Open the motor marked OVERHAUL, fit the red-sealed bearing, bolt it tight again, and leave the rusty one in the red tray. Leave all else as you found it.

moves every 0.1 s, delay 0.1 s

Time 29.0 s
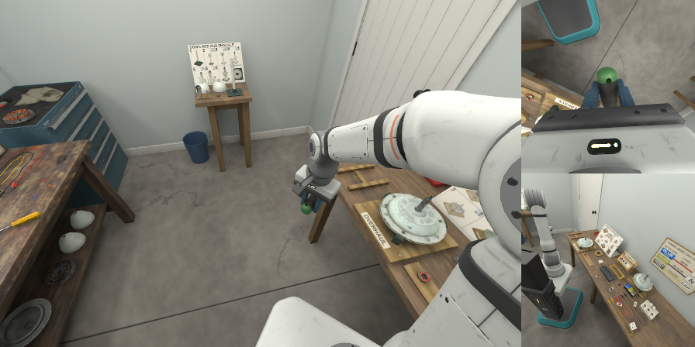C545 R535628342500600500422500562032e547516266 E529546

E410495
E381494
E361493
E353493
E358493
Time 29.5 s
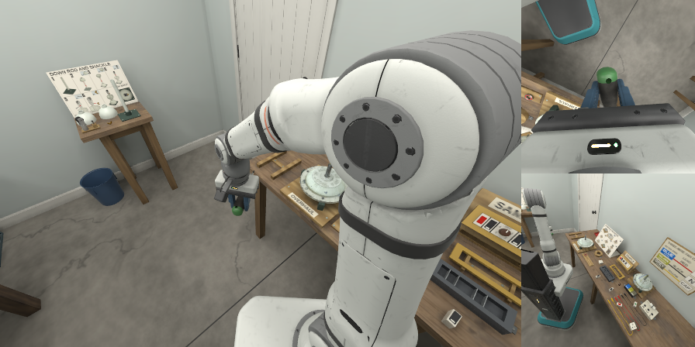C544 R474628343500600500401500514032e523516284 E498544

E376494
E405495
E441497
hold
hold
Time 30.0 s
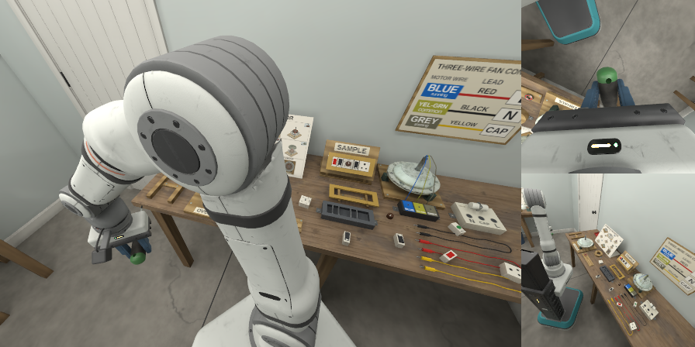C542 R419629311500600500409500460032e491517287 E466543

hold
hold
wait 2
R501500510500511500500
R502500521500522500500
R504500531500532500500
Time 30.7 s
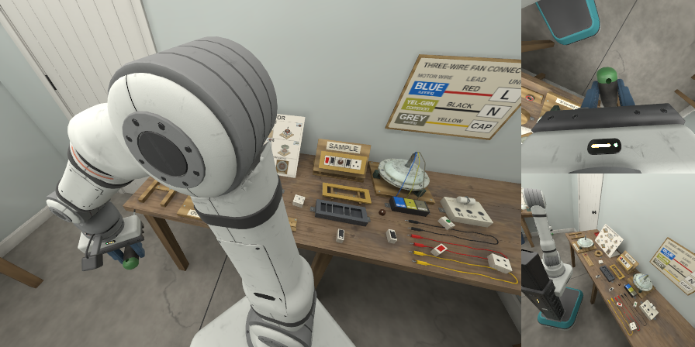C542 R417629311500600500407500463032e490517288 E465543

R505499536501539500500
R507499539501543500500
R510500541500543500500
R512501541500543500500
R514501540501543500500
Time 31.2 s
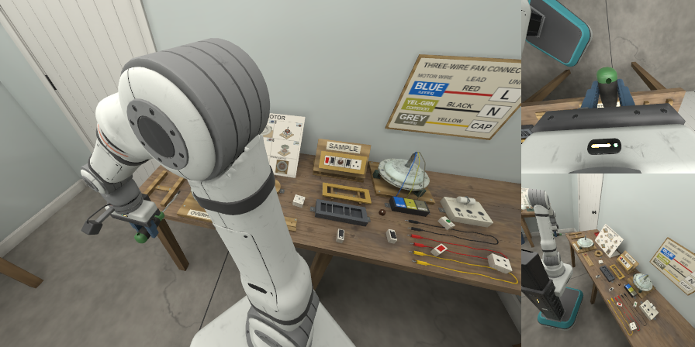C542 R419629328500600500403500524032e488518293 E465543

R515501539501543500500
R517500540500544500500
R519500540500544499500
R521501539501543499500
R523501537501543499500
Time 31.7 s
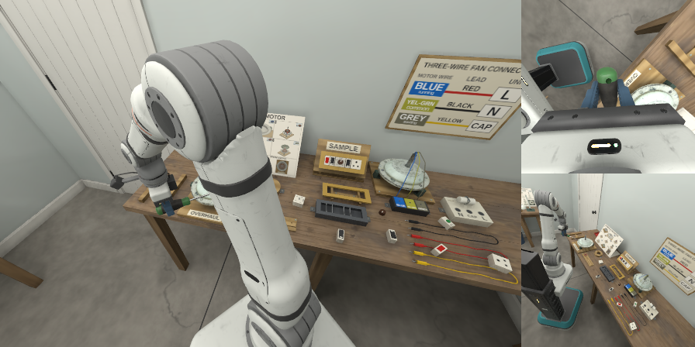C542 R428629351500600499458501591032e487520301 E465543

R525501537500543500500
R527501536500543500500
R528501535500543500500
R530501535501544500500
R532501534500544499500
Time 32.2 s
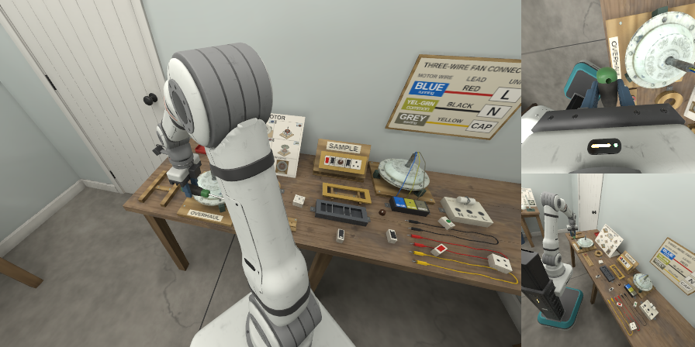C542 R441630371500600499535501594032e489522310 E465543

R534501532500543499500
R535501531500543500500
R537502529500543500500
R538502528500543500500
R540502527500543499500
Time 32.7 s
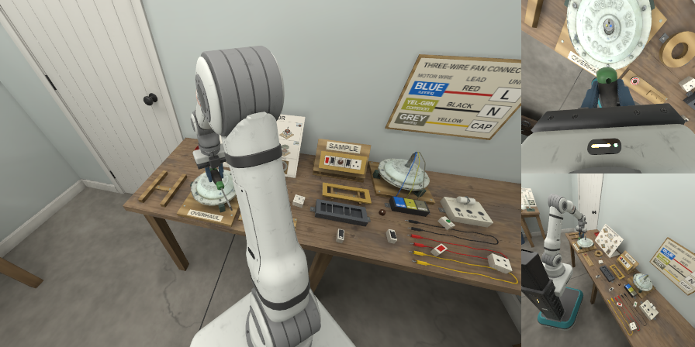C542 R458631389499600500592501539032e494524318 E465543

R542501525500544499500
R543502523500544500500
R544502522500543500500
R546502520500543500500
R547502518500543500500
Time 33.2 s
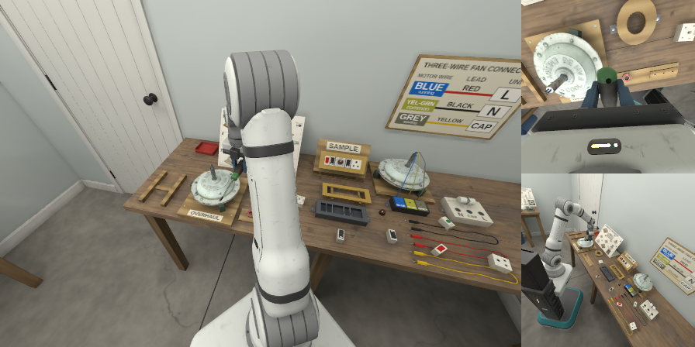C542 R480632403499600500592500461032e501526325 E465543

R548502516500543499500
R549502514500543499500
R549503512500544500500
R550502510500543500500
R550502508500542500500
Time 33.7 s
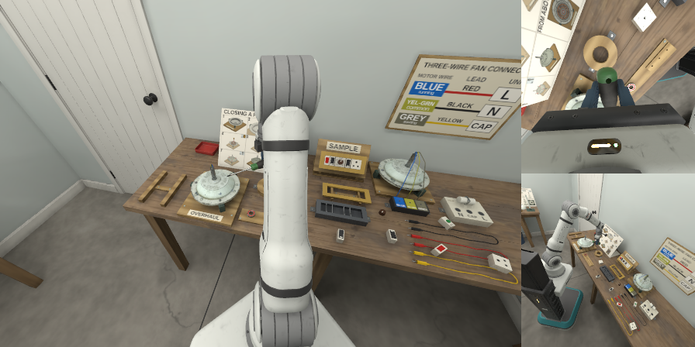C542 R506634412500600500536500407032e510529331 E465543

R547502506500539500500
R537502503500531500500
R526501502500522499500
R513500501500511499500
R504500500
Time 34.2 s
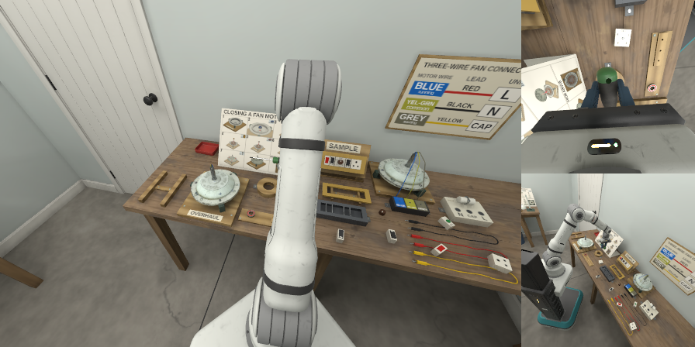C542 R527635415500600500474500404032e519531334 E465543

hold
hold
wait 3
R500500499
hold
hold
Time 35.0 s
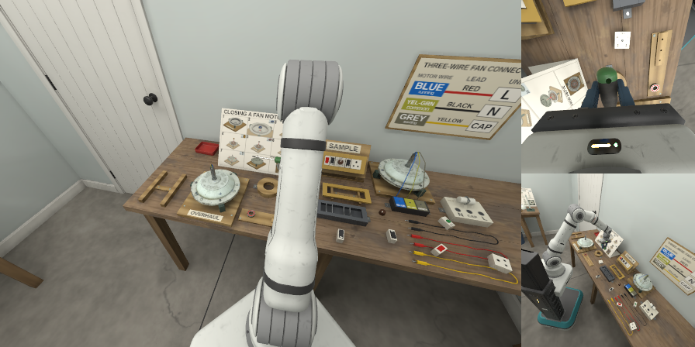C542 R528635415500600500471500404032e519531334 E465543

hold
R502501499499501495508
R504502498496501489500
R505504496494500482500
R506504495493499478500
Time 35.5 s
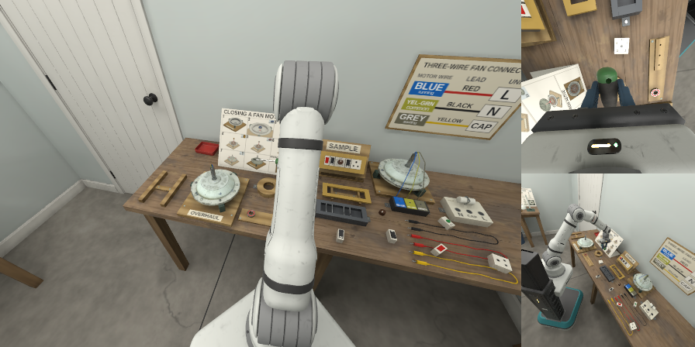C542 R530636414511599496470500405033e518531335 E465543

R507503495492500476500
R508502495492500476500
R509502495492500476500
R507503495492500476500
R502510498493500479500
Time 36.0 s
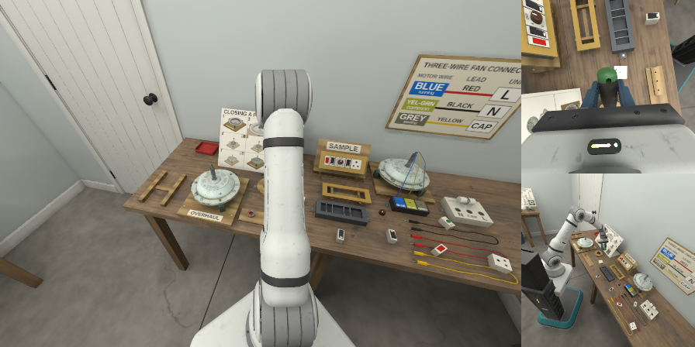C542 R534638412552584484471500404033e510536342 E465543

R496518500495500484500
R492522501497500492500
R491520502
R490510503501500503500
R489500504503500506500
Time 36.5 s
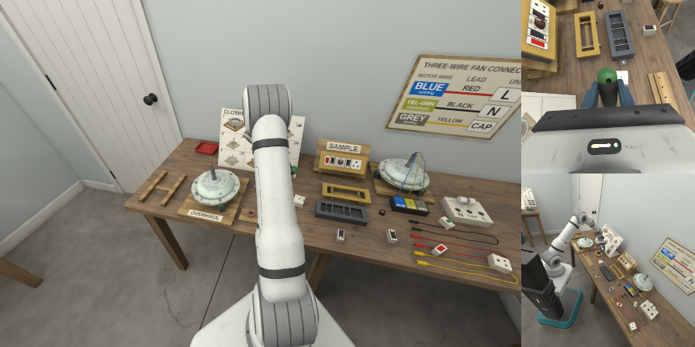C542 R531647412567571479471500404033e503546352 E465543

R489493504503500509500
R488492503503500511500
R487492504504500511500
R486491505504500511500
R484491506504500513508
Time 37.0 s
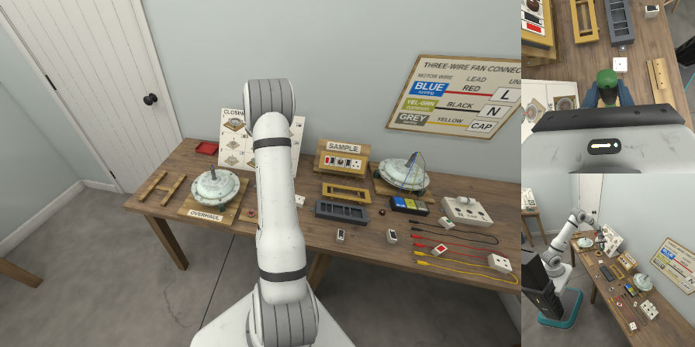C542 R524644414554583484471501404032e504542348 E465543

R483491506505500514500
R482491506505500514500
R481492506505500515500
R480494507505500515500
R481494507505500515500
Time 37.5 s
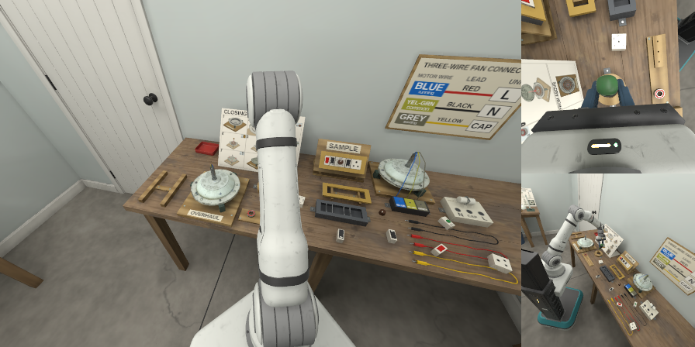C542 R516640417534593490471500404032e506537343 E465543

R482495506505500514500
R483497506504500513500
R484498505504500512500
R485498505504500511500
R487498504504501510500
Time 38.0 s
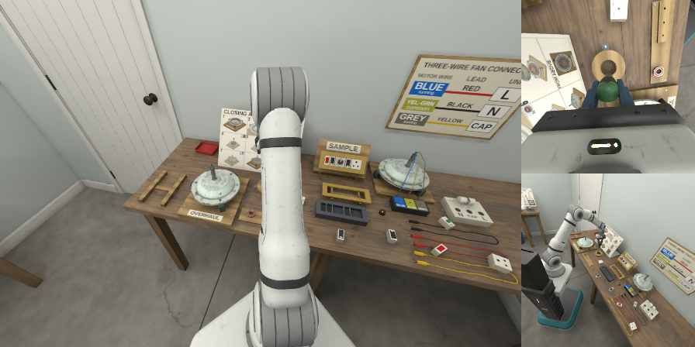C542 R506638420509600497471500404032e508535340 E465543

R490499504503500508500
R494500502502500505500
R498500501
hold
R500499500
R500499500500500500490
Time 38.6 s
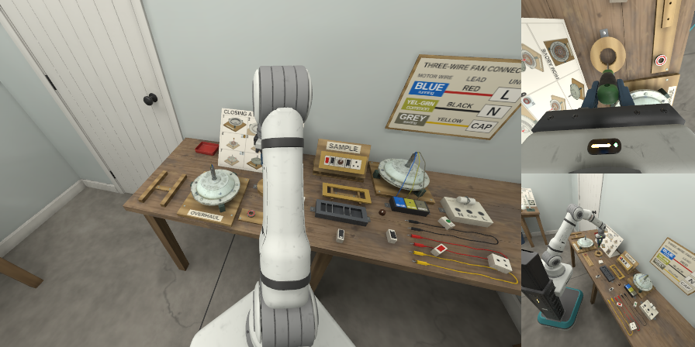C542 R502638421499600501470500405032e509534339 E465543

hold
R500497500
R501485499
R502472499
R503467498
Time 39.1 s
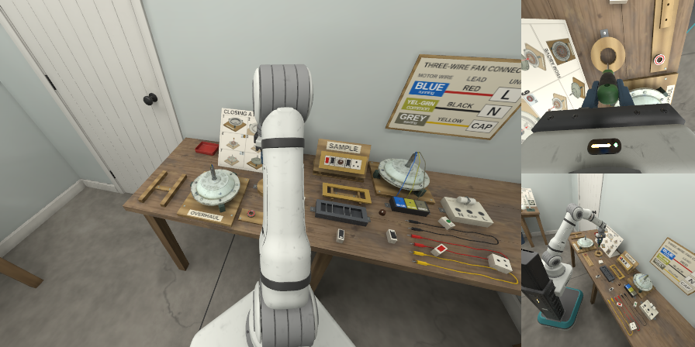C542 R502634421499600501470500405031e509533338 E465543

R503472499
R501484500
hold
R500500500
hold
R499498500500501500500
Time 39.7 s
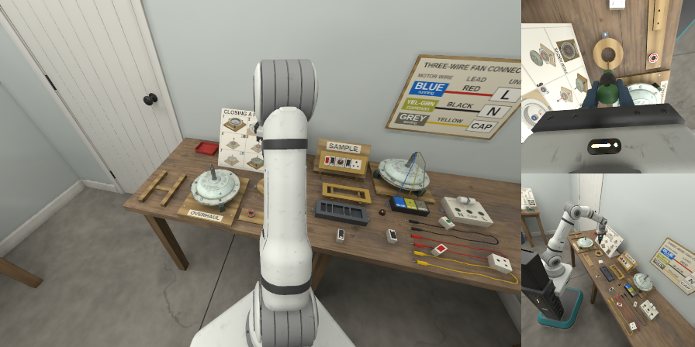C542 R503624421499600501470500405031e509530334 E465543

R491492501500506500500
R480485503499512500500
R468480506499518500500
R459479508500523500500
R452485508500526500500
